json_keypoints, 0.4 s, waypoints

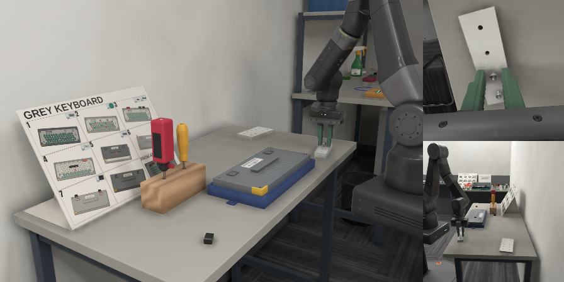R 410 -88 34, 0 0 -100, 96 27 0, 20. Base. Camera -374 1085 448, 74 -61 -28, -64 -77 -2
{"arm": {"points": [410.7, -88.4, 153.8, 391.3, -93.5, 33.9, 429.4, -82.7, 33.8]}, "base": [0.0, 0.0, 0.000]}

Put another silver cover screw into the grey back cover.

{"arm": {"points": [410.7, -88.2, 153.0, 397.5, -91.5, 33.1, 423.0, -84.2, 33.0]}, "base": [-0.1, 0.1, 0.000]}
